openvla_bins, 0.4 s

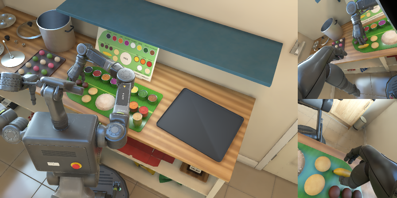R -413 -87 1565, -3 60 80, -64 60 -48, 44, tips 16 18 124, 24 76 126, 6 76 125, -10 40 66, -21 39 60. L -518 -31 1235, -3 60 80, -5 80 -60, 96, tips 15 12 123, 21 -106 124, 4 -106 125, -13 -107 122, -28 -104 102. Base. Camera 1307, 3 -60 -80

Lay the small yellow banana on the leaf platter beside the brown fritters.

175 127 106 127 162 174 118 128 128 128 128 128 128 128 128 128 128 128 128 128 128 128 128 128 128 128 128 128 255 128 128 128 128 128 128 128 128 128 128 128 128 128 128 128 128 128 128
